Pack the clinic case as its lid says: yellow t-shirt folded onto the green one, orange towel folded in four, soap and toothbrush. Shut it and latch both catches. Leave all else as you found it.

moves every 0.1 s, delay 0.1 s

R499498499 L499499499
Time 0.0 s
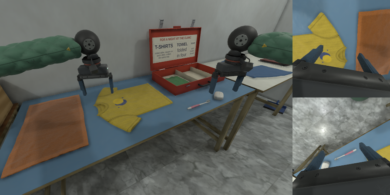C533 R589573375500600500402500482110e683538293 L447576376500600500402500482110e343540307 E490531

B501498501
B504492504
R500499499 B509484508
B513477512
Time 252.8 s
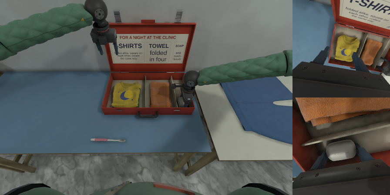C551 R562670374500600500500500600084e660551325 L452599406500599514600500500072e348560327 E500550

hold
hold
R500499499500500500513
hold
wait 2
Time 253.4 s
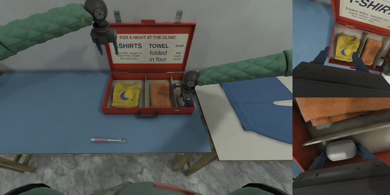C551 R562671374500600500500500600097e660551325 L452599406500599514600500500072e348560327 E500550

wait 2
R500498498
R500496498
R500493499
R499489499
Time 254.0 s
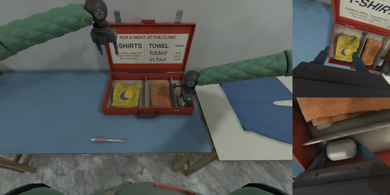C551 R562669374500600500500500600097e660550324 L452599405500599514600500500072e348560327 E500550

R500485499
R500482499
R500479500
R499476499
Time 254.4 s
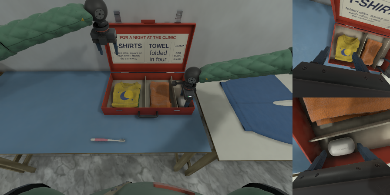C551 R562662374500600500500500600097e662547323 L452599405500599514600500500072e348560327 E500550

R499474499e498488501
R500474499
R499474499
R496475496
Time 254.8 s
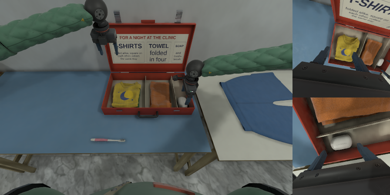C551 R562651374499600501500499600097e663542320 L452599406500599514600500500072e348560327 E500550

R492476493499500499494
R483477488
R474478483500500500500e485490514
R467480478500500500495
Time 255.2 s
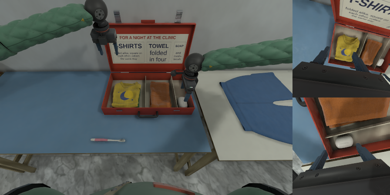C551 R556643370500600500500500600091e662539321 L451599406500599514600500500072e348560327 E500550

R461481474
R460486473500500500494
R460490475e472496525
R462495477500500500495e470497526
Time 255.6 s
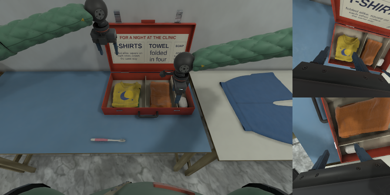C551 R538636359500600500500500600079e652533331 L452598406500599514600500500072e348560327 E500550

R463498478e469501526
R462500477500500500494e466504527
R460501477e465505527
R459501477500501501494e461505526
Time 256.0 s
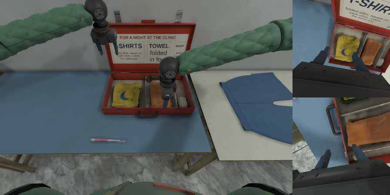C551 R523636350501600500500500600068e641533339 L452599406500599514600500500072e348560327 E500550

R458502477e457506526
R457502477500501500493
R456503477
R457504477500501501494
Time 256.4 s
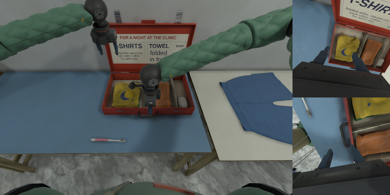C551 R505637341501600500501500600055e623535350 L452599405500599514600500500072e348560327 E500550

R456504477e451509520
R457504477500500500495
R459504478500500500500
R461505480500501501495
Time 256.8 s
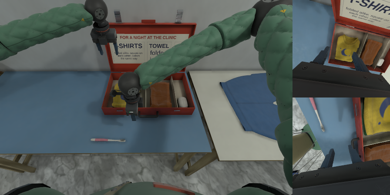C551 R483640330501600500502500600044e595539361 L452599405500599514600500500072e349560327 E500550

R462506481
R464506481e457512508
R467507483500501500496
R469507484
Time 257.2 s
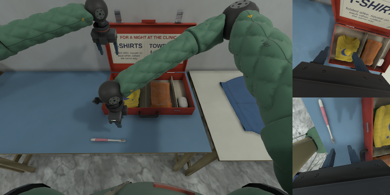C551 R467643322501600500503500600035e576543364 L452598405500599514600500500072e349560327 E500550

R472508486
R475511487
R478514488
R481518490
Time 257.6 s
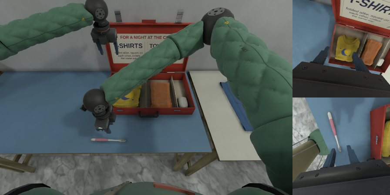C551 R456649317501600500504500600035e562550365 L452598405500599514600500500072e350560327 E500550

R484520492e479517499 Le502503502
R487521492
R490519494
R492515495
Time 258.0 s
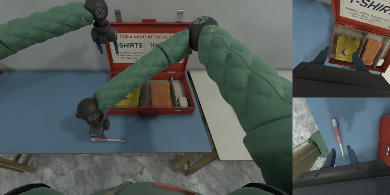C551 R449657314501600500504500600035e554556365 L453598405500599514600500500072e350559327 E500550

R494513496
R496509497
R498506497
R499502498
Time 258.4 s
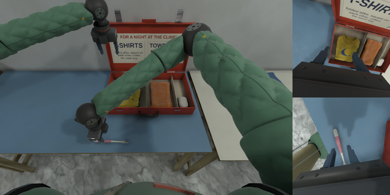C551 R447662313500600500504500600035e551560364 L453598405500599514600500500072e350559327 E500550

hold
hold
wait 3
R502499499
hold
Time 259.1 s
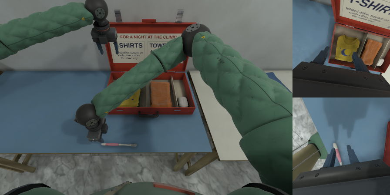C551 R447662313500600500504500600035e551560364 L453598405500599514600500500072e350559327 E500550

hold
hold
R503499498
R507499497
R511499495
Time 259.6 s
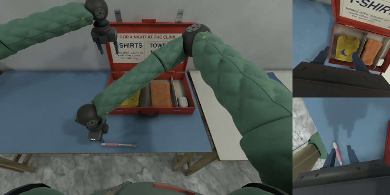C551 R448663312500600500504500600035e552560364 L453598405500599514600500500072e350559327 E500550

R514499493
R517499492
R518500492
R517501493
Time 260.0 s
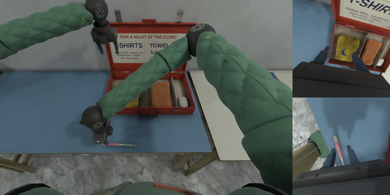C551 R455663310500600500504500600035e556560365 L453598405500599514600500500072e350559327 E500550

R516502493500499500500e510501500
R513502494e508500500
R510502494
R509505495
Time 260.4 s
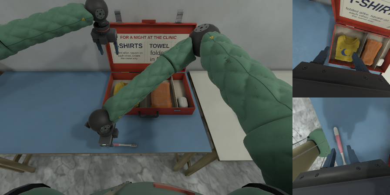C551 R460665307500600500503500600035e560560365 L452599406500599514600500500072e349559327 E500550

R507508496
R505509498
R502509499
R501509499
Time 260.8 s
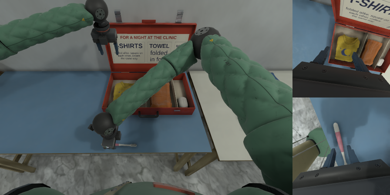C551 R462669307500600500503500600035e561563365 L452599406500599514600500500072e349559327 E500550

R501508499
R501505499
R501503499
R501501499
